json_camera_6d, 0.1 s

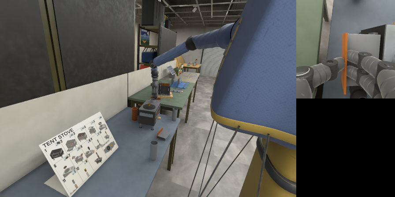R 82 -15 1566, 4 99 15, -30 16 -94, 0, tips 0 -11 175, 15 9 178, -15 9 178. Base. Camera 721, 5 -94 -34
{"arm": {"position": [0.082, -0.015, 1.566], "rotation": [0.953, 0.004, -0.304, -0.301, 0.160, -0.940], "gripper": 0.000, "thumb": [0.000, -0.011, 0.175], "index": [0.015, 0.009, 0.178], "middle": [-0.015, 0.009, 0.178]}, "base": [0.000, 0.000, 0.000]}

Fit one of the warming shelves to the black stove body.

{"arm": {"position": [0.083, -0.013, 1.567], "rotation": [0.952, 0.005, -0.305, -0.302, 0.161, -0.940], "gripper": 0.000, "thumb": [0.000, 0.012, 0.163], "index": [0.015, -0.012, 0.167], "middle": [-0.015, -0.010, 0.168]}, "base": [0.000, 0.000, 0.000]}
